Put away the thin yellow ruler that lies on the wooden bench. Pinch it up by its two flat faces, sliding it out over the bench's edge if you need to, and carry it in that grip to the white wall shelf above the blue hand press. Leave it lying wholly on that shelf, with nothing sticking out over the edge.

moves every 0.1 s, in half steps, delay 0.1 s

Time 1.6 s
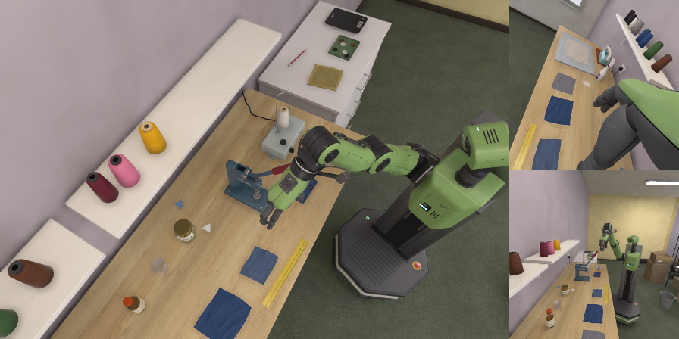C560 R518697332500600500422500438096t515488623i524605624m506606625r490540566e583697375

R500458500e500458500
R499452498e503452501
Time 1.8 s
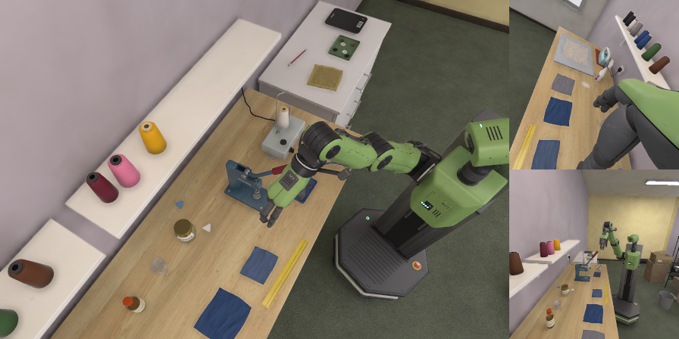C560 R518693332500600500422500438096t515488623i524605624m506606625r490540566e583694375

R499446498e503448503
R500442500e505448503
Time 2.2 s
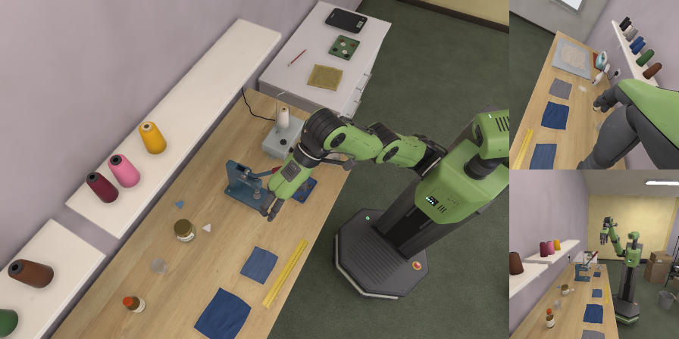C560 R518682332499600499422499438096t515488623i524605624m506606625r490540566e583683375

R497452499e500454500
R497450499e500452500
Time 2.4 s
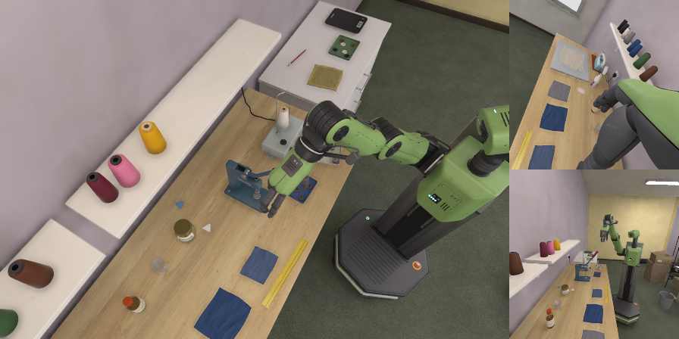C560 R518676332499600499422499438096t515488623i524605624m506606625r490540566e583678375

R497450499e500452500
R499450498e500452500
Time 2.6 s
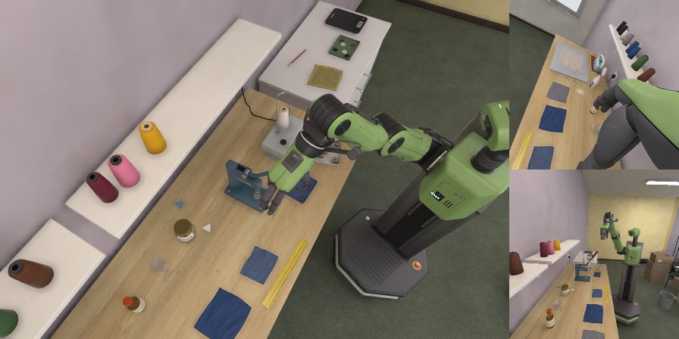C560 R518671332499600499422499438096t515488623i524605624m506606625r490540566e583673375

R499452498e500454500
R497452499e500454500
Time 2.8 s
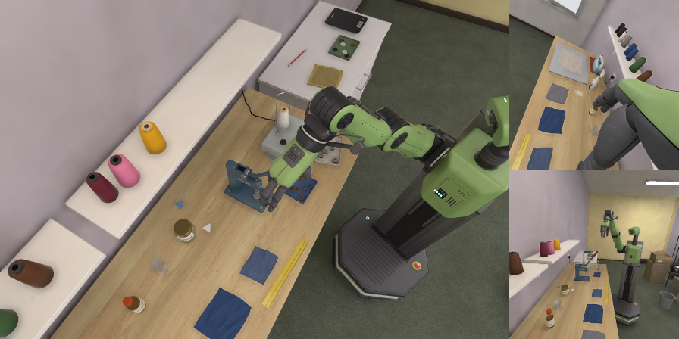C560 R518666332499600499422499438096t515488623i524605624m506606625r490540566e583668375

R497450499e500452500
R497448499e501452502
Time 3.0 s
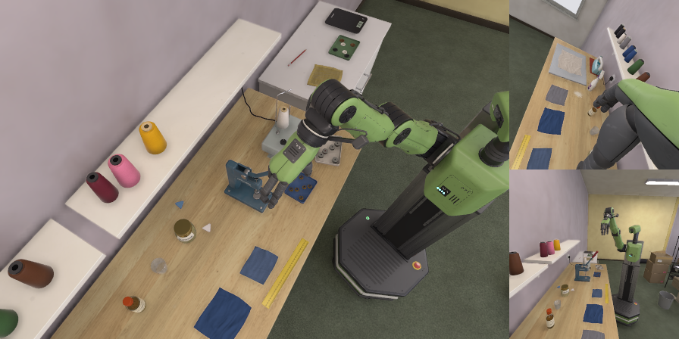C560 R518662332499600499422499438096t515488623i524605624m506606625r490540566e583663375

R499448498e503452501
R499452498e500454500
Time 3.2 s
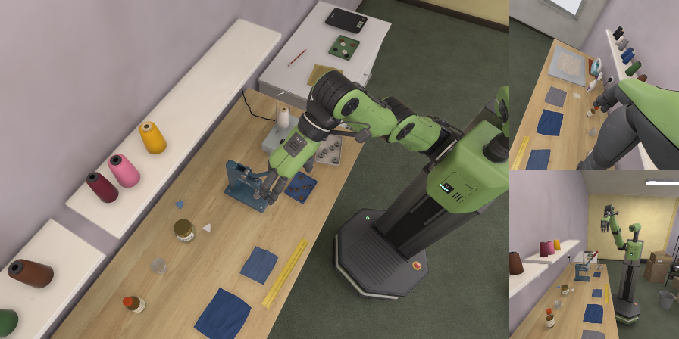C560 R518657332499600499422499438096t515488623i524605624m506606625r490540566e583658375

R499452498e500454500
R497450499e500454500
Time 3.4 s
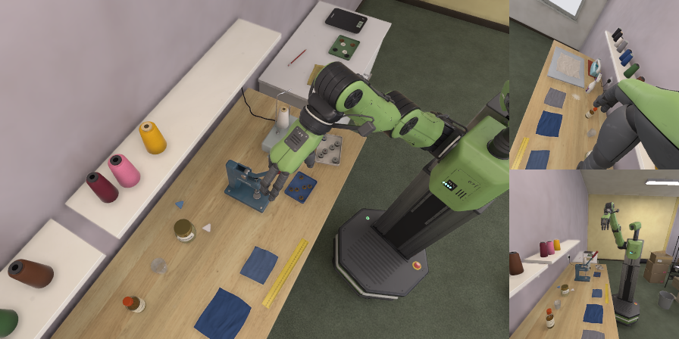C560 R518652332499600499422499438096t515488623i524605624m506606625r490540566e583653375

R497448499e501452502
R497448499e501452502
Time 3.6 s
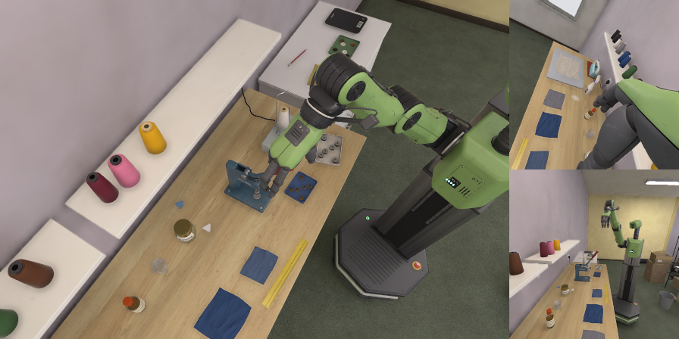C560 R518647332499600499422499438096t515488623i524605624m506606625r490540566e583648375

R499450498e501452502
R499450498e500452500
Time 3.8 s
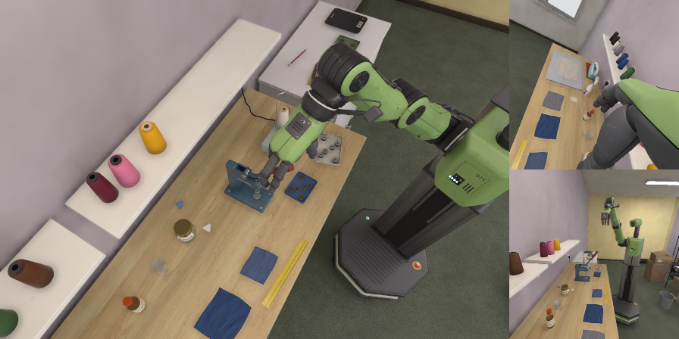C560 R518642332499600499422499438096t515488623i524605624m506606625r490540566e583643375

R497452499e500454500
R497448499e500452500
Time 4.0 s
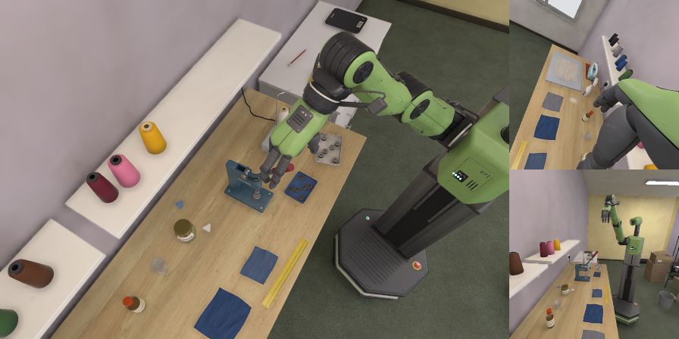C560 R518637332499600499422499438096t515488623i524605624m506606625r490540566e583638375

R497450499e500454500
R499450498e500452500
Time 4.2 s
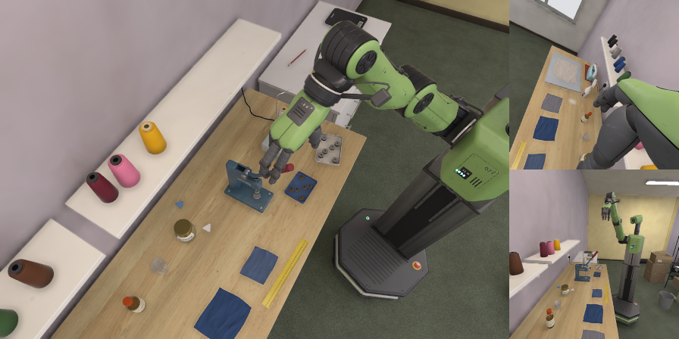C560 R518632332499600499422499438096t515488623i524605624m506606625r490540566e583633375

R499452498e500454500
R499448498e503452501
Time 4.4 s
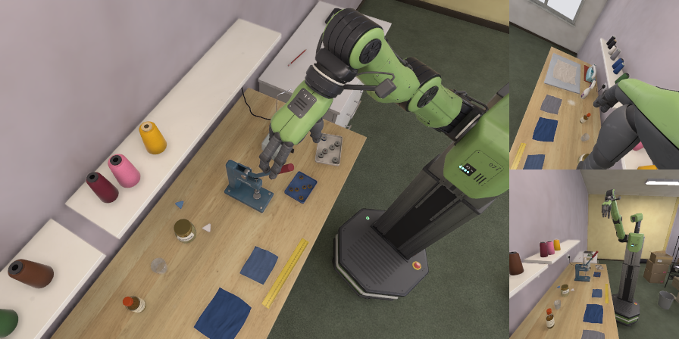C560 R518627332499600499422499438096t515488623i524605624m506606625r490540566e583628375

R497450499e501452502
R498450501e501452502
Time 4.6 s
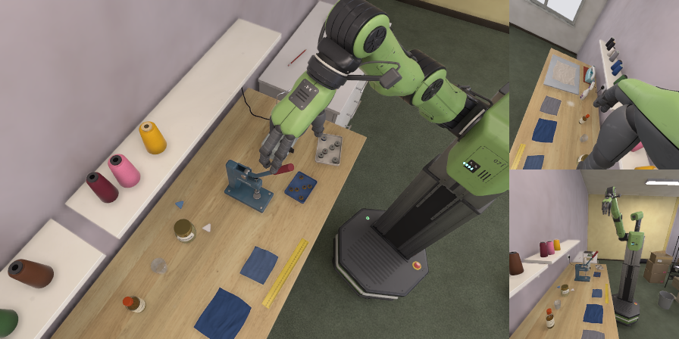C560 R518622332499600499422499438096t515488623i524605624m506606625r490540566e583623375

R498452501e500454500
R497452499e500454500
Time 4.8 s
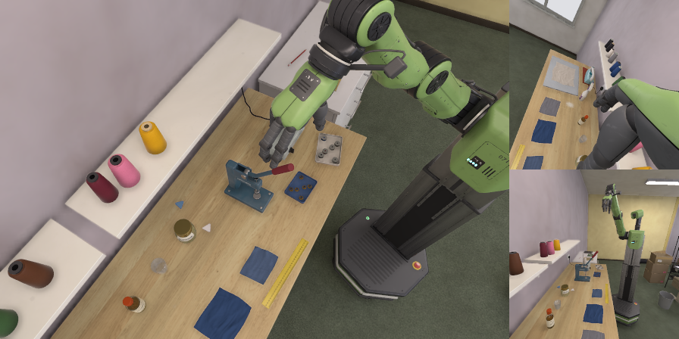C560 R518617332499600499422499438096t515488623i524605624m506606625r490540566e583618375

R499456498e499456498
R499460498e497460497
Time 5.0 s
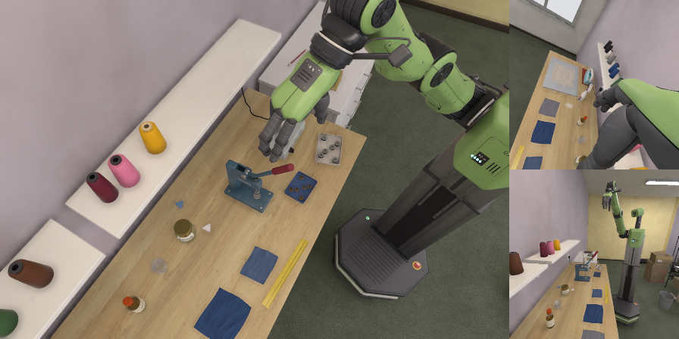C560 R518612332499600499422499438096t515488623i524605624m506606625r490540566e583613375

R499468498e497468497
R500476500e499476498
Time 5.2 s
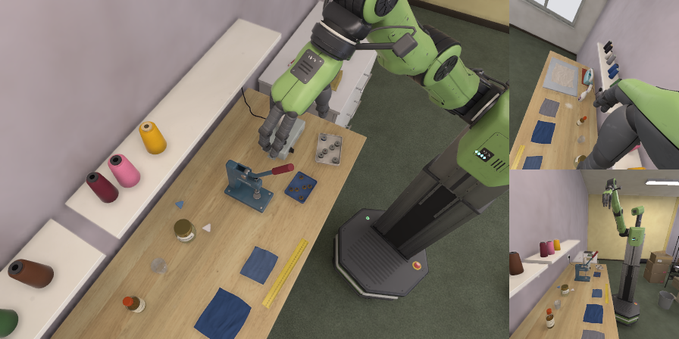C560 R518608332500600500422500438096t515488623i524605624m506606625r490540566e583609375

R500484500e500486500
hold
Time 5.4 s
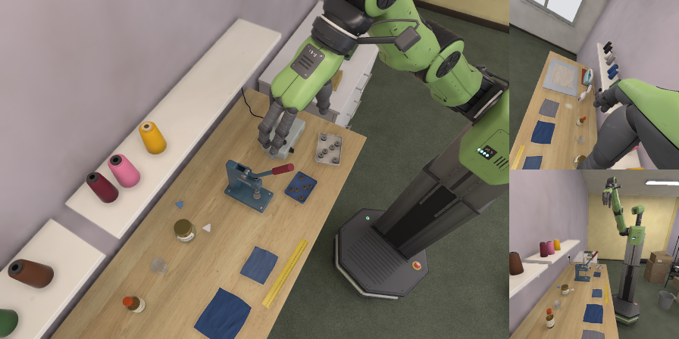C560 R518606332500600500422500438096t515488623i524605624m506606625r490540566e583606374

hold
hold
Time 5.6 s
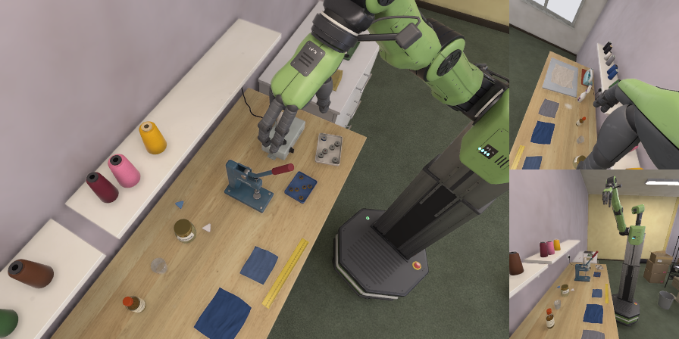C560 R518605332500600500422500438096t515488623i524605624m506606625r490540566e582605374

hold
R496514495506494500500t500505501i500492501m500495500
R492534490513486502500t500512501i500485501m500488500
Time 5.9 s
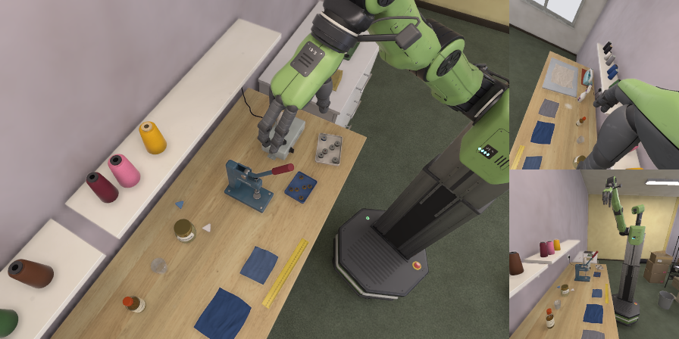C560 R518606332500600500422500438096t515488623i524605624m506606625r490540566e582605374

R486554483520478502500t500512501i500487500m500488500
R481566479522474503500t500513500i500489500m500488500
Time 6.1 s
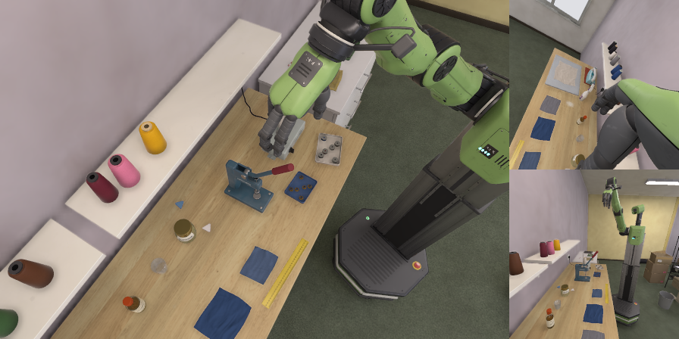C560 R517610331499600506426503433084t515497624i524593626m506598625r490540566e581608373

R481574479524472503500t500512500i500488500m500488500
R483576480523472505500t500512500i500488500m500488500
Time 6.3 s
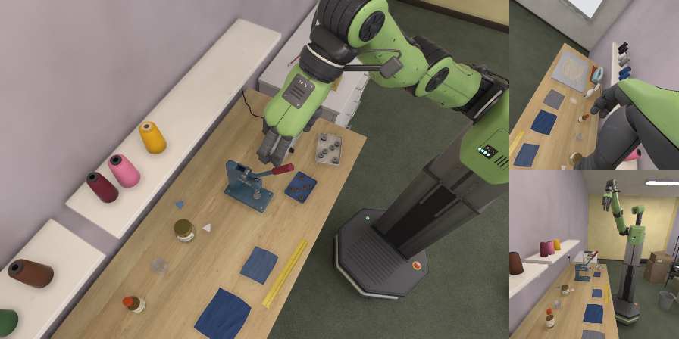C560 R515617329497599514433508426070t515504624i524587625m506590625r490540566e579612370

R486576482523470505500t500512500i500488500m500488500
R486580483522468503500t500511500i500489500m500488500
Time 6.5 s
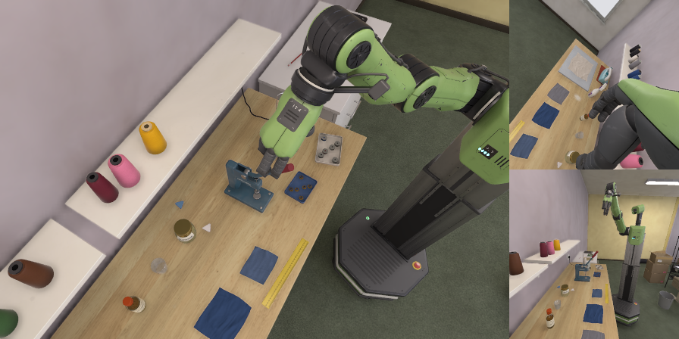C560 R513625327493598521440513421054t515512624i524578625m506582625r490540566e576619367

R489580485522468503500t500510500i500495500m500488500
R489580485520468504500t500508500i500496500m500495500
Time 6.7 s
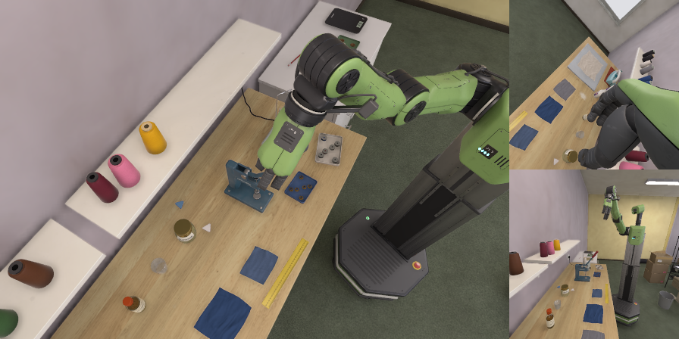C560 R511633326489595528450519416039t515519624i524571625m506574625r490540566e573626364

R489582485520468504500t500503500m500496500
R489584487518468505500t500499500i500499500m500499500
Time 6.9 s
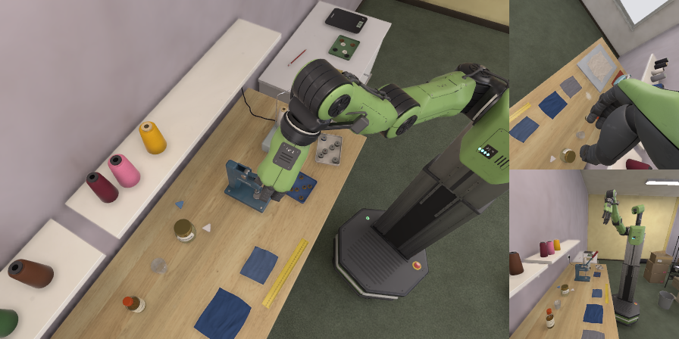C560 R510642324484593533460525412032t515523624i524570625m506571625r490540566e571633361

R492584488518468505500t500504499i500497499m500496499r500500499
R492584490518466505500t500502500i500499500m500499500r500500499
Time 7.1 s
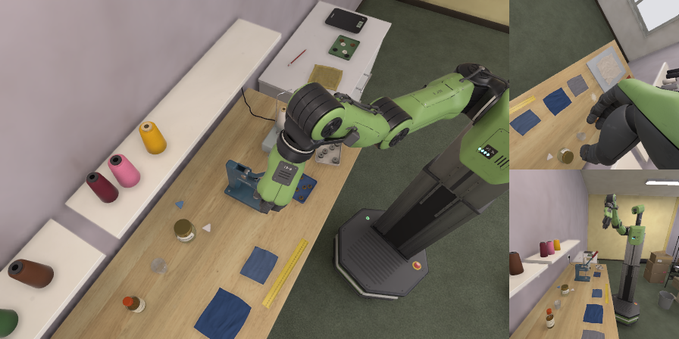C560 R508650323478590537469530410031t515523624i524569625m506569625r490540566e570641359

R495584491518466503500t500504500i500498500m500498500
R498586492518466503500t500499500i500501500m500501500r500500501
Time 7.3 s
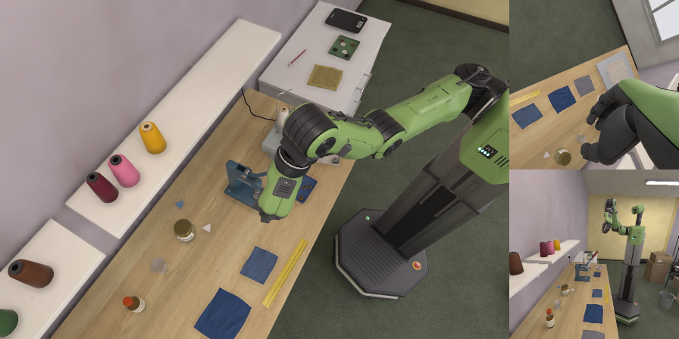C560 R507659322472587540480536409027t515525624i524568625m506568625r490540566e569649358

R498588494516466503500t500499500i500501500
R499588496516466505500
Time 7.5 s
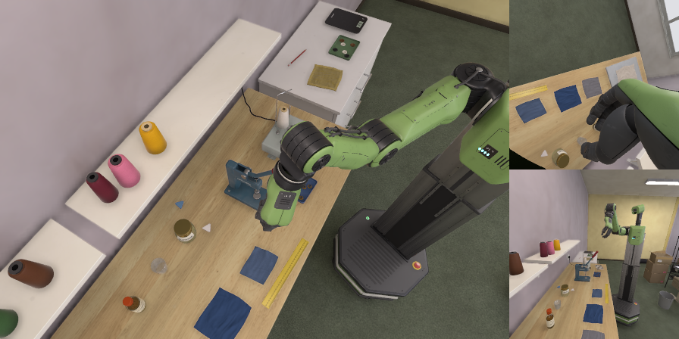C560 R507668322466584542491541409027t515526624i524568625m506568625r490540566e569656357

R499588498516466503500
R500588500516466503500
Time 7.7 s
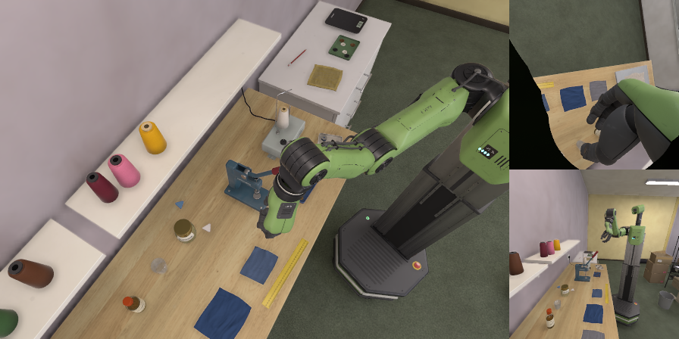C560 R506677321460581542502546411029t515525624i524569625m506568625r490540566e569665356

R502588499514464504500
R504588501514464504500
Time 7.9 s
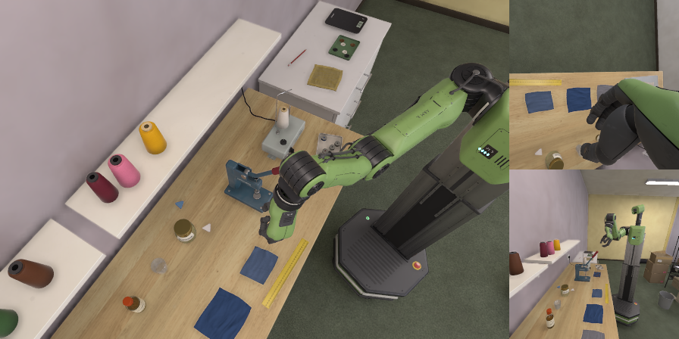C560 R506686321454579541512551415029t515525624i524569625m506569625r490540567e570672356

R505588503514464504500
R505588503514466504500
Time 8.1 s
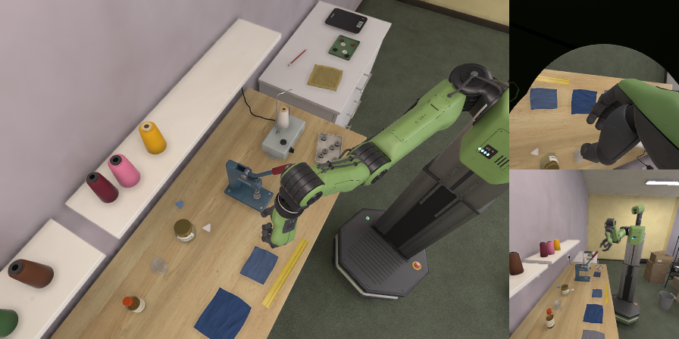C560 R506695321447576538522555420029t515525624i524569625m506569625r490540567e571680357

R506588504512464504500
R506588506512464504500
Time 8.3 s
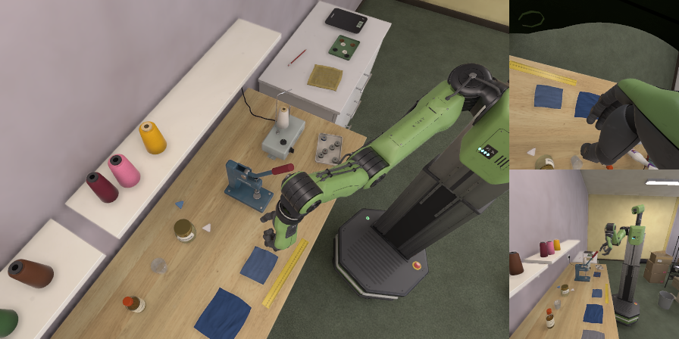C560 R506704321442574535531559426029t515525624i524569625m506569625r490540567e573687357

R509588508512464504500
R511588509512464504500
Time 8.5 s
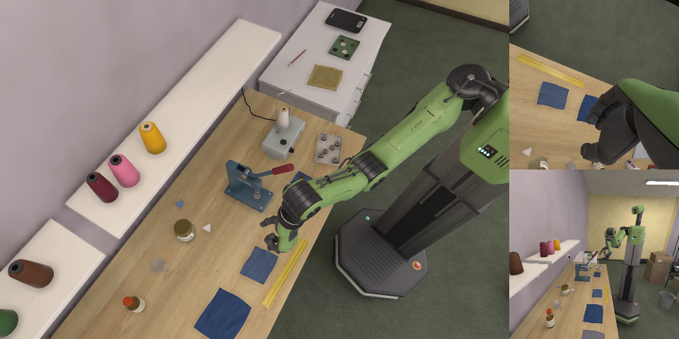C560 R507713322436571530539563433029t515525624i524569625m506569625r490540567e575694359

R511588509512464504500
R512586511512464504500
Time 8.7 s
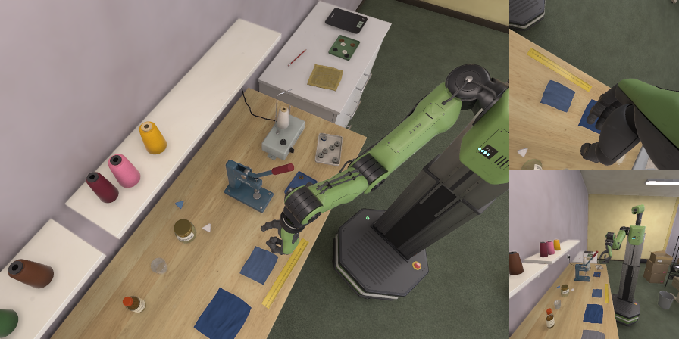C560 R508723323431569524546567442029t515525624i524569625m506569625r490540567e577701361

R513586513512464504500
R513586513512464504500
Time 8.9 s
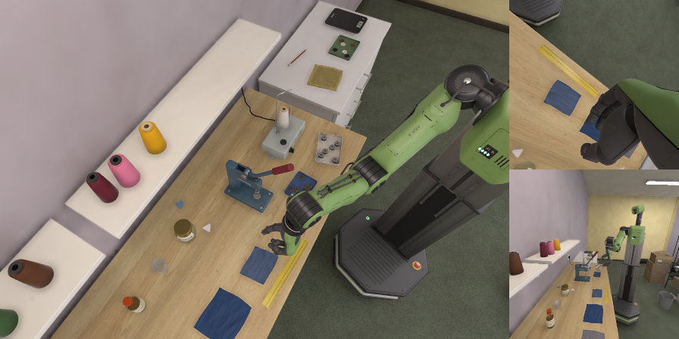C560 R509731324428567518552570451029t515525624i524569625m506569625r490540567e580707363

R515586514512464504500
R516586516512464504500
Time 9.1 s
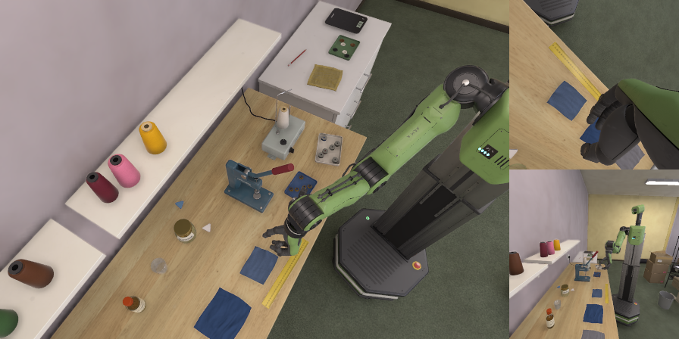C560 R510740325425565511557573461029t515525624i524569625m506569625r490540567e583713365

R518586517512464504500
R518584517510464505500
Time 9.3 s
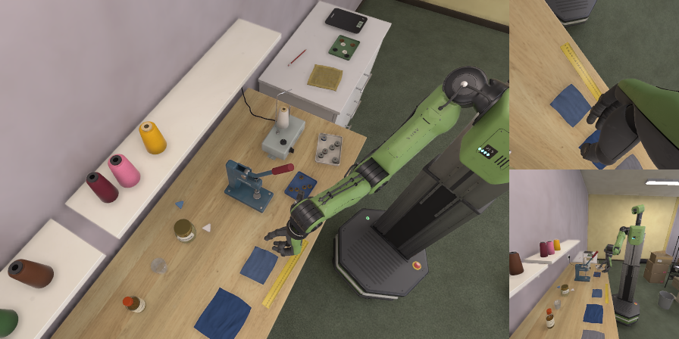C560 R512749326423563504560575472029t515525624i524569625m506569625r490540567e587718368

R518584517510464505500
R519584519510464505500
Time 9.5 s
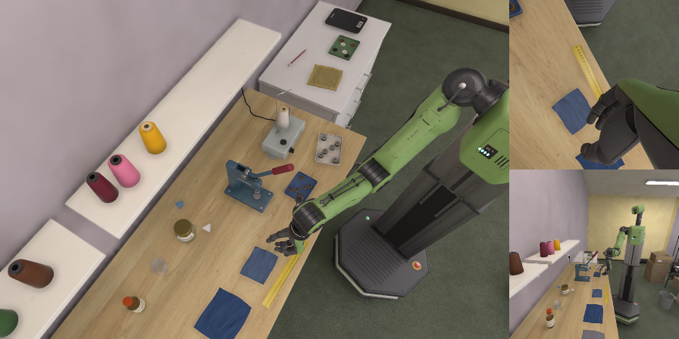C560 R514758327421562496561577483029t515525624i524569625m506569625r490540567e590723371

R521582518510464505500
R521582518510464505500
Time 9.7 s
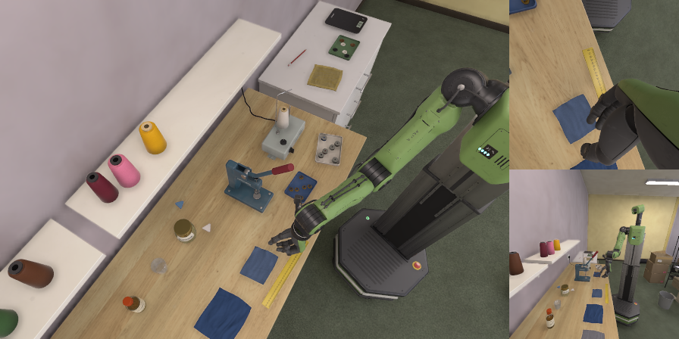C560 R515767329421560488561579494029t515525624i524569625m506569625r490540567e593727374

R521580518510464505500
R521580518510464505500
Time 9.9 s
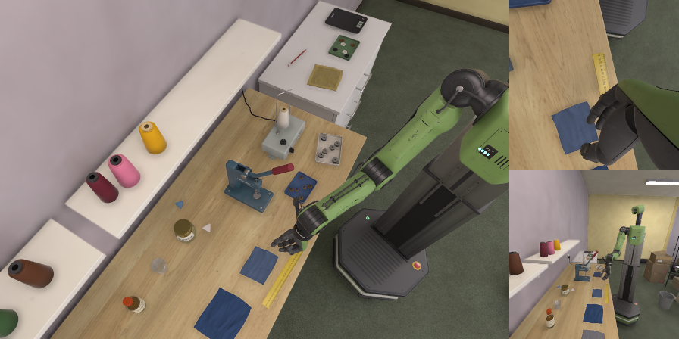C560 R518775331422560480560580505029t515525624i524569625m506569625r490540567e597730377

R518574515510466505500
R515566514508470506500
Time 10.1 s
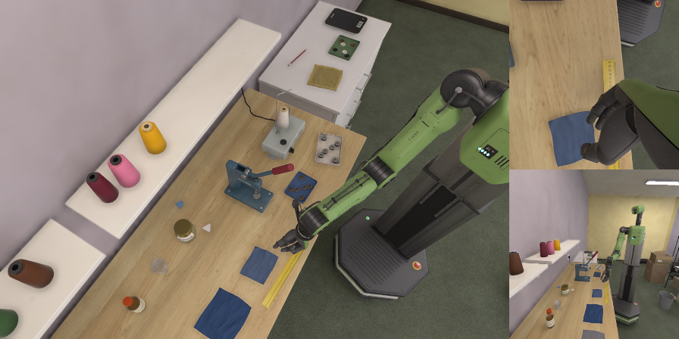C560 R520783332424559473557581516029t515525624i524569625m506569625r490540567e600733380

R512552511506476504500
R509538510506482504500
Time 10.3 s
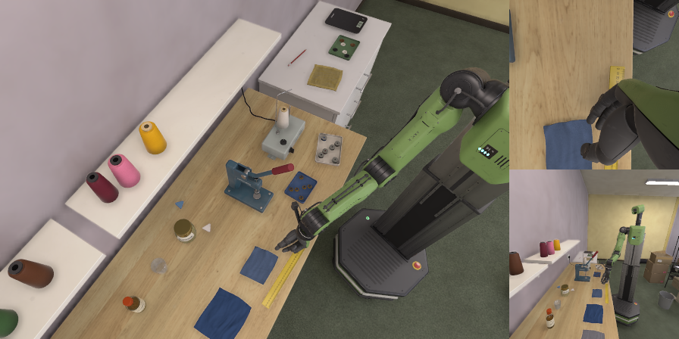C560 R521790333426558467553581524029t515525624i524569625m506569625r490540567e602735382

R504520505
hold
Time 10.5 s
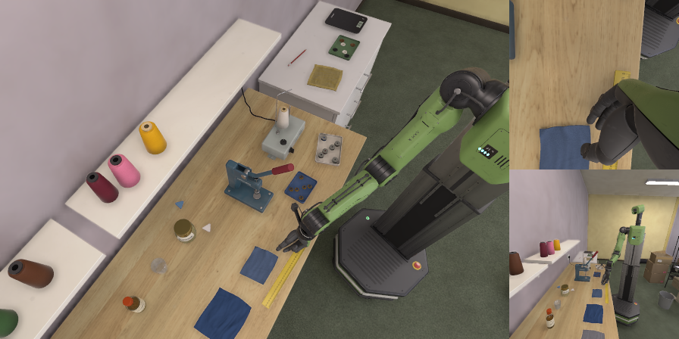C560 R522793334427558463551581528029t515525624i524569625m506569625r490540567e603736383

R499500498500500500500
hold
R503500501
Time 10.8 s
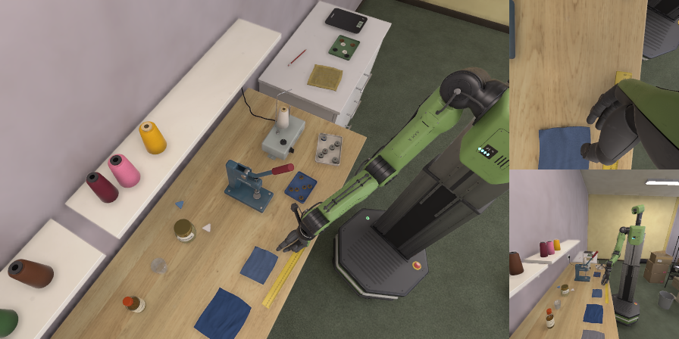C560 R522794334427558463551581528029t515525624i524569625m506569625r490540567e603736383

R505504509503500497500
R510512518508500491500
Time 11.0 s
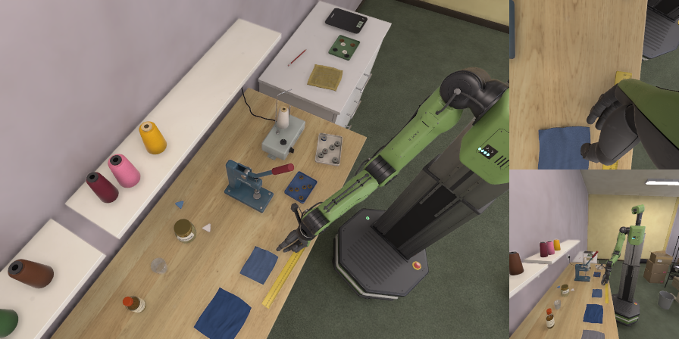C560 R522794334427558463551581528029t515525624i524569625m506569625r490540567e603736383

R511520522510502491500
R511526520510502491500
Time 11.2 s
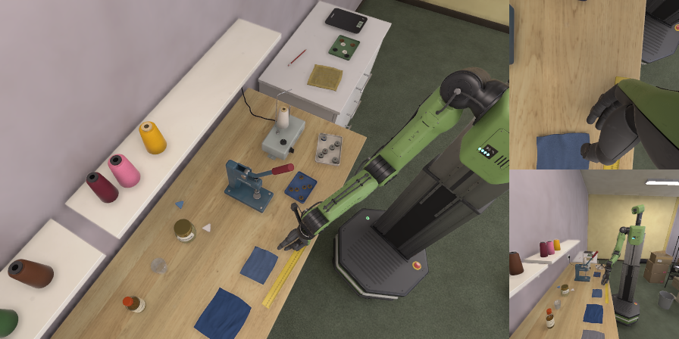C560 R524796337429562465554579531029t515525624i524569625m506569625r490540567e603736383

R507526515506502492500
R505520509504502494500
